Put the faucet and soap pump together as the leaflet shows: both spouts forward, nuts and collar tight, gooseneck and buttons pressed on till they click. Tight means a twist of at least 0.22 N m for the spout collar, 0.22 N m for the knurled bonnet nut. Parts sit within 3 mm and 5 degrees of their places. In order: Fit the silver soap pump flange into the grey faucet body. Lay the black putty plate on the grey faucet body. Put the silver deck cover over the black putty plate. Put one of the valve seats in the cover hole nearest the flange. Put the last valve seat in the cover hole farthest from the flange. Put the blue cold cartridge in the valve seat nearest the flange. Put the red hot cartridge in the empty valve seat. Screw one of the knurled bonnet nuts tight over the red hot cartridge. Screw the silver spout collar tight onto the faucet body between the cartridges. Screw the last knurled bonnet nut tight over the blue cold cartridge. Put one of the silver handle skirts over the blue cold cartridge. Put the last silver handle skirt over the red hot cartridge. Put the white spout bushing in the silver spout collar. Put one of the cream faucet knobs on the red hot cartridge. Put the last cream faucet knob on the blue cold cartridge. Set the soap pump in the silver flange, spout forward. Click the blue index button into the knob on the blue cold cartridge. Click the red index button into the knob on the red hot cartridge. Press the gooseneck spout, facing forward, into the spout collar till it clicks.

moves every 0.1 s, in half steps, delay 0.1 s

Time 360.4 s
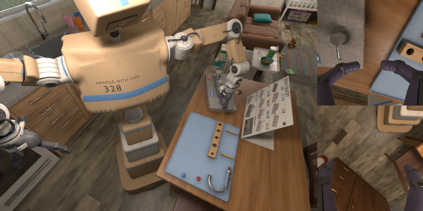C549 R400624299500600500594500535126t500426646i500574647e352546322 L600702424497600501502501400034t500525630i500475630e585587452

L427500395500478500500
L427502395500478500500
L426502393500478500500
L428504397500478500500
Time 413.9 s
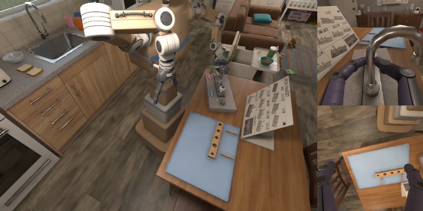C549 R504624378500600500564500577126t500426646i500574647e451546374 L617686496489520403401501511010t500514645i500487646e606618577

L498498501
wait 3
L497502499
L497506499
L498510501
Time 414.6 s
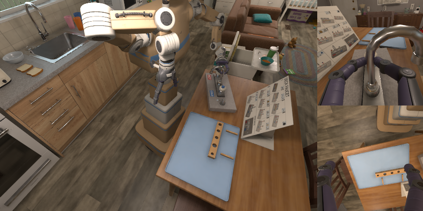C549 R504624378500600500564500577126t500426646i500574647e451546374 L617686496489520403401502511010t500514645i500487646e606619577

L496514502
L496516502
L498516501
hold
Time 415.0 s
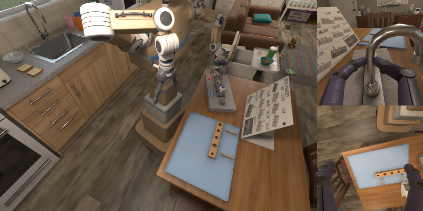C549 R504624378500600500564500577126t500426646i500574647e451546374 L617686495489519402401502511010t500513644i500487646e605620576

L500498500500500500500
L498498501503500501500
hold
hold
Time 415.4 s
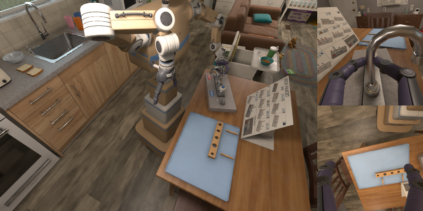C549 R504624378500600500564500577126t500426646i500574647e451546374 L617686495489519402401502511010t500514645i500487646e605620576

hold
hold
L498498501
hold
hold
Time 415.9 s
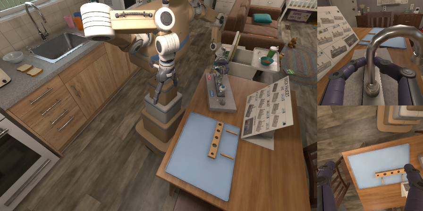C549 R504624378500600500564500577126t500426646i500574647e451546374 L617686496489520403401502511010t500514645i500487646e605619577

hold
L498496501
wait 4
L498498501t500485493i500523489
Lt500499499i500503499
Lt500502500i500498500
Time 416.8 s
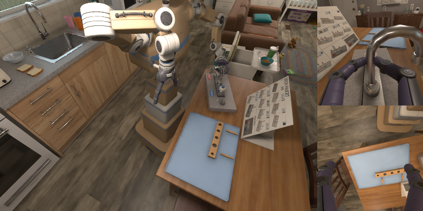C549 R504624378500600500564500577126t500426646i500574647e451546374 L617686496489520403401502511010t500514645i500487646e605619577

Lt500503500i500496500
Lt500509500i500490500
Lt500512501i500487500
Lt500508501i500491500
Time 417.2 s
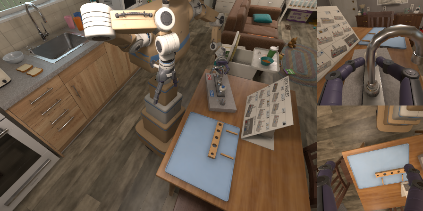C549 R504624378500600500564500577126t500426646i500574647e451546374 L617686496489520403401502511024t500521645i500481646e605619577

Lt500503501
L498494514
L502490546
L505474566t500509500i500491501
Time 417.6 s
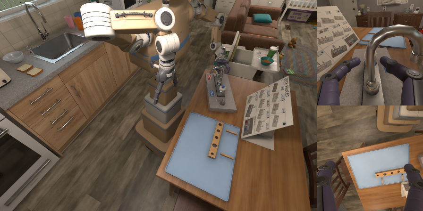C549 R504624378500600500564500577126t500426646i500574647e451546374 L617686498489520403401502511036t500527646i500474646e605619577

L506446568
L505424562t500508500
L504416558i500496500
L501430548
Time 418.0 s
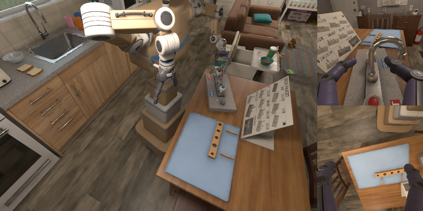C549 R504624378500600500564500577126t500426646i500574647e451546374 L619674513490520403401502511053t500535646i500466647e603608587

L498464523
hold
hold
hold
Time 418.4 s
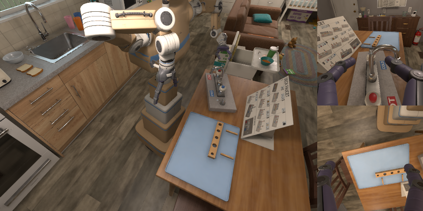C549 R504624378500600500564500577126t500426646i500574647e451546374 L619667518489520403401502511055t500536646i500464647e600600592

hold
hold
hold
hold
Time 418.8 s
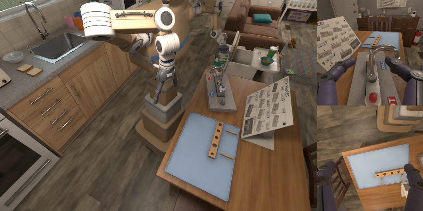C549 R504624378500600500564500577126t500426646i500574647e451546374 L619667517489520403401502511055t500536646i500464647e600600592

hold
hold
hold
hold
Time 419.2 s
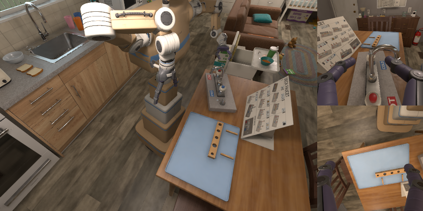C549 R504624378500600500564500577126t500426646i500574647e451546374 L619667517489520403401502511055t500536646i500464647e600600592

hold
hold
hold
hold
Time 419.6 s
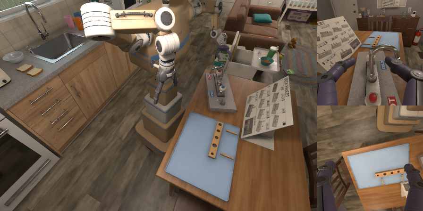C549 R504624378500600500564500577126t500426646i500574647e451546374 L619667517489520403401502511055t500536646i500464647e600600592

done
